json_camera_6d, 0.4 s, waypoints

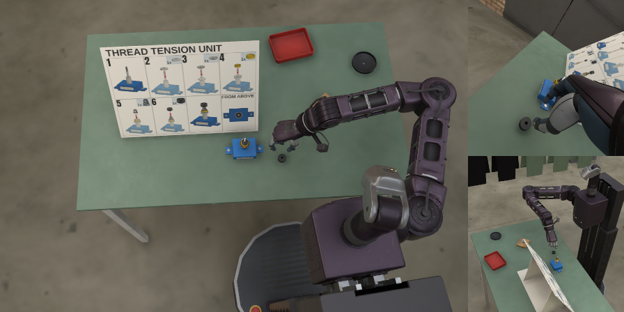R 138 -21 1275, -1 47 88, -100 -7 2, 18, tips 13 19 104, 13 62 105, 5 37 62, -8 34 55, -18 33 50. Base. Camera 1278, 0 -33 -94
{"arm": {"position": [0.138, -0.021, 1.275], "rotation": [-0.068, 0.880, -0.470, -0.998, -0.065, 0.022], "gripper": 0.018, "thumb": [0.013, 0.019, 0.104], "index": [0.013, 0.062, 0.105], "middle": [0.005, 0.037, 0.062], "ring": [-0.008, 0.034, 0.055], "little": [-0.018, 0.033, 0.050]}, "base": [0.000, 0.000, 0.000]}

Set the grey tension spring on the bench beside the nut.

{"arm": {"position": [0.108, -0.038, 1.270], "rotation": [-0.378, 0.724, -0.577, -0.917, -0.379, 0.125], "gripper": 0.013, "thumb": [0.013, 0.021, 0.104], "index": [0.013, 0.057, 0.105], "middle": [0.005, 0.037, 0.062], "ring": [-0.009, 0.034, 0.055], "little": [-0.018, 0.033, 0.050]}, "base": [0.000, 0.000, 0.000]}
